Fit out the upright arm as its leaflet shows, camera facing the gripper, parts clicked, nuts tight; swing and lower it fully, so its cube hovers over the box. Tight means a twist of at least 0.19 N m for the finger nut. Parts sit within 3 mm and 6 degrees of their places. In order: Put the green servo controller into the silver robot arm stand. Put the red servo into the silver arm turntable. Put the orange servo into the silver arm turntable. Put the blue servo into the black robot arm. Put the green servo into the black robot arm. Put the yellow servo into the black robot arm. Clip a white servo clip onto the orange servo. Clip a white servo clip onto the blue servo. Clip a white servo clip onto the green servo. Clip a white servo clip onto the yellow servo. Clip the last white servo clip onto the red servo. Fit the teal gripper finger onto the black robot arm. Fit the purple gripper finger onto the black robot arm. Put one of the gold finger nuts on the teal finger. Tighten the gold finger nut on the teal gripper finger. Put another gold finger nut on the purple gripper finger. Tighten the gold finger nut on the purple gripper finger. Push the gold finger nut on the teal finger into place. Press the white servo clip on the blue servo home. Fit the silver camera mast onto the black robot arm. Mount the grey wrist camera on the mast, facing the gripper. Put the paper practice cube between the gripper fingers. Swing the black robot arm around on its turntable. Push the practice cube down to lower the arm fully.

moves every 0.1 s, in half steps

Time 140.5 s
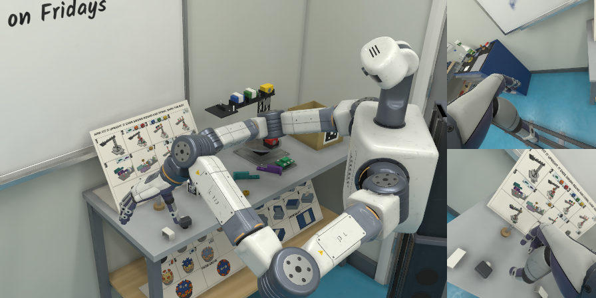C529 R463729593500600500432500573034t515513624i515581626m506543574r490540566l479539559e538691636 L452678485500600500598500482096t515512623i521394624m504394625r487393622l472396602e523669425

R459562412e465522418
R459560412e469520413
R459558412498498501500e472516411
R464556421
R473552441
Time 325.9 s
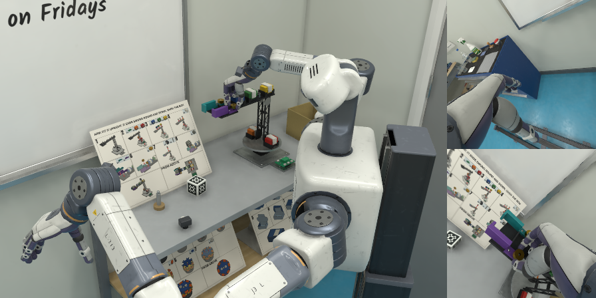C529 R506687668500600499423501564013t516527625i516566626m507545569r490541562l478540556e604645630 L408678452500600500598500480096t515512623i521394624m504394625r487393622l472396602e478669390

Rt494497500i504502500
Rt488501500i510499500
Rt486505500i514495500
Rt489508500i511493500
Rt497509500i504492499
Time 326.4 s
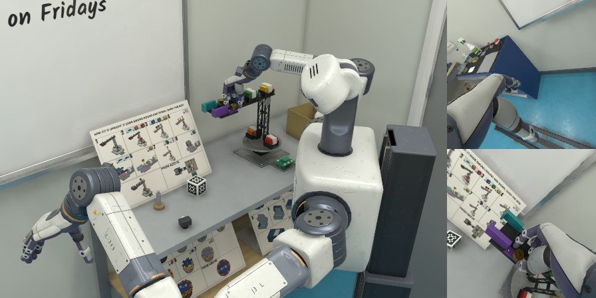C529 R506687668500600499423501564008t501530625i530562626m507545569r490541562l478540556e604645630 L408678452500600500598500480096t515512623i521394624m504394625r487393622l472396602e478669390

Rt505511499i497489498
Rt509513498i493487496
Rt511508499i494490497
hold
Rt511508499i495491497
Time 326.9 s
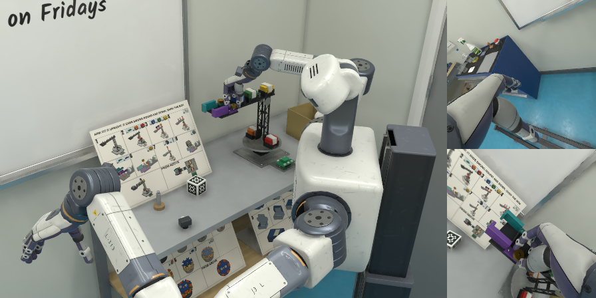C529 R506687668500600499423501564003t504534625i527558626m507545569r490541562l478540556e604645630 L408678452500600500598500480096t515512623i521394624m504394625r487393622l472396602e478669390

Rt511508498i494491496
Rt512509497i494491496
Rt512510497i494490496
Rt512511496i495489496
Rt511512496i495489496
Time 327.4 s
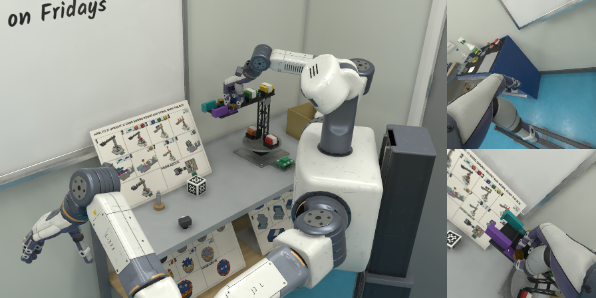C529 R506687668500600499423501564009t511530625i520562626m507545569r490541562l478540556e604645630 L408678452500600500598500480096t515512623i521394624m504394625r487393622l472396602e478669390

hold
Rt504500500i496501500
Rt502497500i498504500
Rt501496500i499505500
Rt497497500i503503500
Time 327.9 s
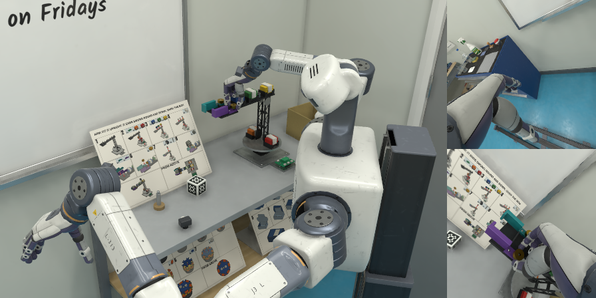C529 R506687668500600499423501564015t516526625i515567626m507545569r490541562l478540556e604645630 L408678452500600500598500480096t515512623i521394624m504394625r487393622l472396602e478669390

Rt491499500i509500500
Rt486504500i513496500
Rt487507500i513493500
Rt493508499i507493499
Rt502510499i499490498
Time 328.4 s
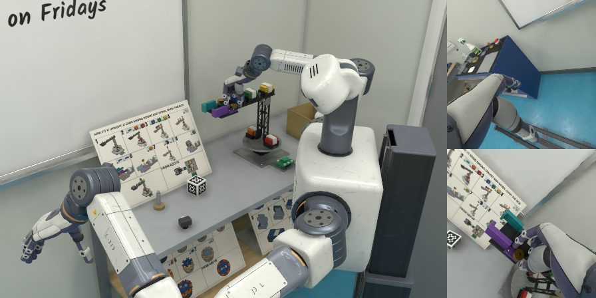C529 R506687668500600499423501564005t501532625i531560626m507545569r490541562l478540556e604645630 L408678452500600500598500480096t515512623i521394624m504394625r487393622l472396602e478669390

Rt508512499i493488497
Rt509512499i493488497
Rt511508499i495491497
Ri496491497
R500502500t512508498i495491496
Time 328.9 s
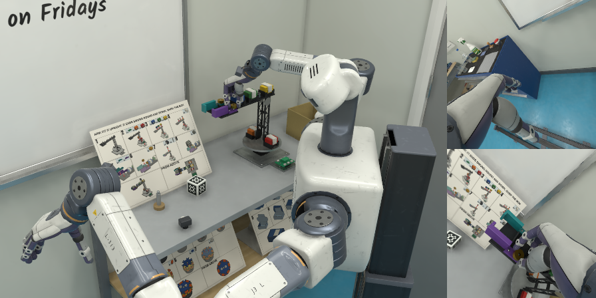C529 R506687668500600499423501564003t504534625i527558626m507545569r490541562l478540556e604645630 L408678452500600500598500480096t515512623i521394624m504394625r487393622l472396602e478669390

Ri494491496
Rt512509497i493491496
Rt513510497i494490496
Rt512511496i495489496
Rt511513496i497488496
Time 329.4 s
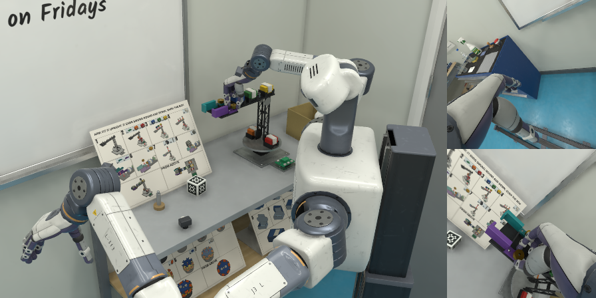C529 R506687668500600499423501564009t512530625i518562626m507545569r490541562l478540556e604645630 L408678452500600500598500480096t515512623i521394624m504394625r487393622l472396602e478669390

hold
Rt503498500i498502500
Rt501495500i499505500
Rt498495500i500504500
Rt493498500i506502500
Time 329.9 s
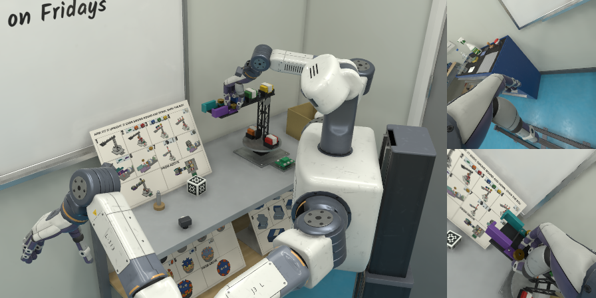C529 R506687668500600499423501564016t515525625i516567626m507545569r490541562l478540556e604645630 L408678452500600500598500480096t515512623i521394624m504394625r487393622l472396602e478669390

Rt487502500i511498500
Rt486506500i514494500
Rt490508499i509493499
Rt498509499i502491498
Rt506512499i495489497
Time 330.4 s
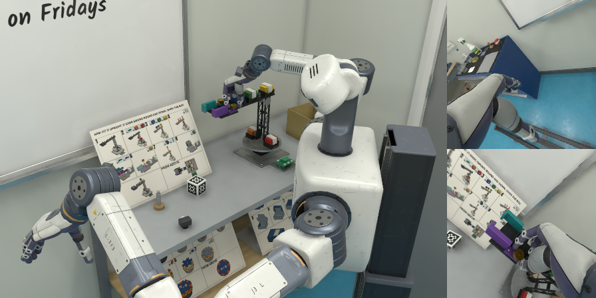C529 R506687668500600499423501564003t501534624i529558625m507545569r490541562l478540556e604645630 L408678452500600500598500480096t515512623i521394624m504394625r487393622l472396602e478669390

Rt510513499i493487497
Rt511508500i495491498
Rt511507499
Ri495491496
Rt511508498i494491496
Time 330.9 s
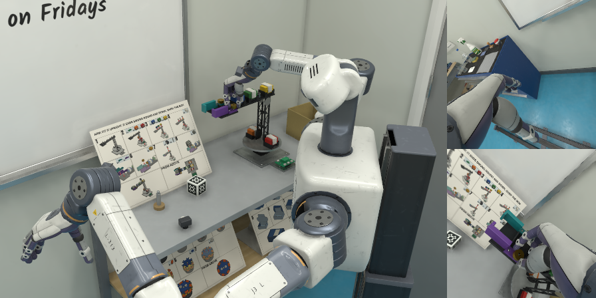C529 R506687668500600499423501564004t505533625i526559626m507545569r490541562l478540556e604645630 L408678452500600500598500480096t515512623i521394624m504394625r487393622l472396602e478669390

Rt512509497i493491496
Rt513510497i494490496
Ri495489496
Rt511512496i496488496
Rt509513496
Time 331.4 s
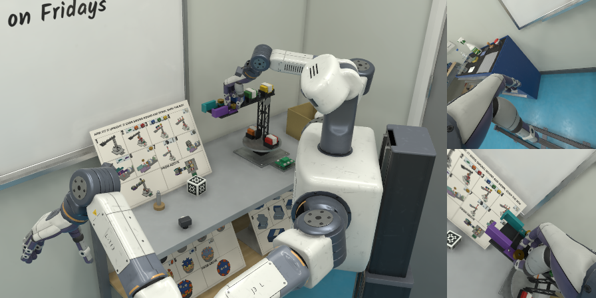C529 R506687668500600499423501564009t513529625i517563626m507545569r490541562l478540556e604645630 L408678452500600500598500480096t515512623i521394624m504394625r487393622l472396602e478669390

Rt504499499i498501499
Rt502496500i499504500
Rt500495500i500505500
Rt496497500i504503500
Rt490500500i510500500
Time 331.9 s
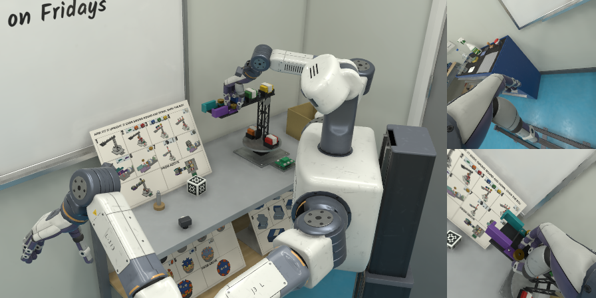C529 R506687668500600499423501564016t514525625i518567626m507545569r490541562l478540556e604645630 L408678452500600500598500480096t515512623i521394624m504394625r487393622l472396602e478669390

Rt485505500i513495500
Rt487507500i512493500
Rt494509499i505492499
Rt504511499i498490498
Rt509513499i493487497
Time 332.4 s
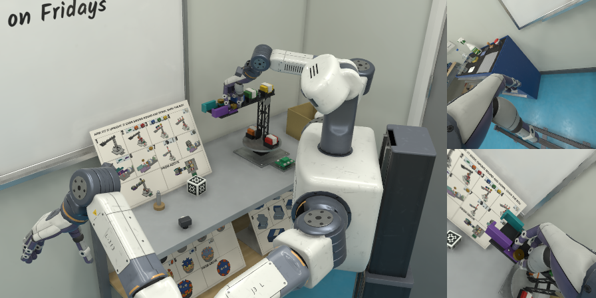C529 R506687668500600499423501564002t502535624i529558625m507545569r490541562l478540556e604645630 L408678452500600500598500480096t515512623i521394624m504394625r487393622l472396602e478669390

Rt512508499
Ri495491497
Ri495491496
Rt511508498i494491496
Ri494491496
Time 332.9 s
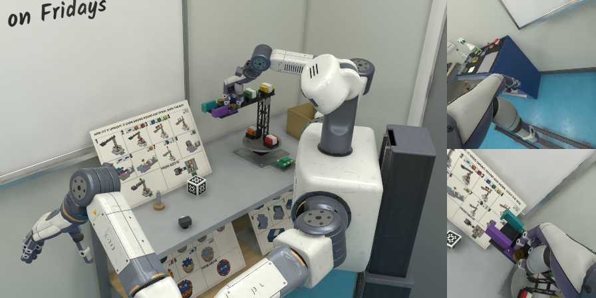C529 R506687668500600499423501564005t505532625i525559626m507545569r490541562l478540556e604645630 L408678452500600500598500480096t515512623i521394624m504394625r487393622l472396602e478669390

Rt512510497i494491496
Rt512511497i494490496
Rt512512496i495489496
hold
Rt504500500i497500500
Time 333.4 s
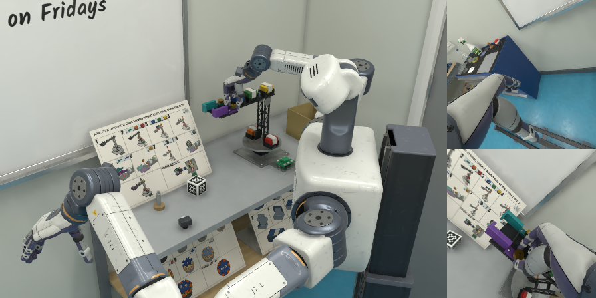C529 R506687668500600499423501564009t514529625i517563626m507545569r490541562l478540556e604645630 L408678452500600500598500480096t515512623i521394624m504394625r487393622l472396602e478669390

Rt502497500i498503500
Rt502495500i499505500
Rt499496499i502503499
Rt492499500i507501500
Rt486503500i512497500
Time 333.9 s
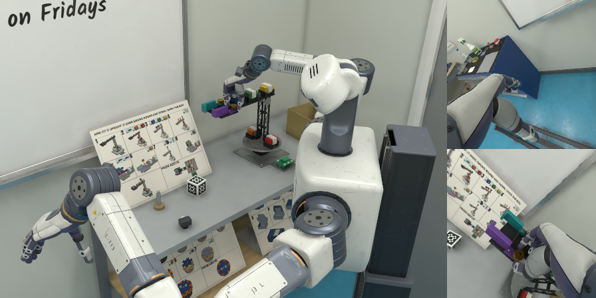C529 R506687668500600499423501564016t511525625i520567626m507545569r490541562l478540556e604645630 L408678452500600500598500480096t515512623i521394624m504394625r487393622l472396602e478669390

Rt485507500i513494500
Rt492508500i509493500
Rt501510500i501491499
Rt508512499i495488497
Rt510513498i493487496
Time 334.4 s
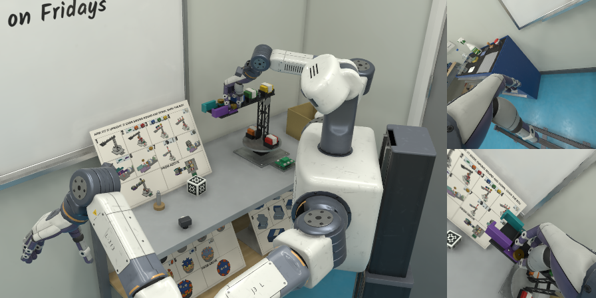C529 R506687668500600499423501564001t503535625i529557626m507545569r490541562l478540556e604645630 L408678452500600500598500480096t515512623i521394624m504394625r487393622l472396602e478669390

Rt510508499i494491497
Rt510507499
Rt511507498i495491496
Rt512508497i495491496
Rt512509497i494491496
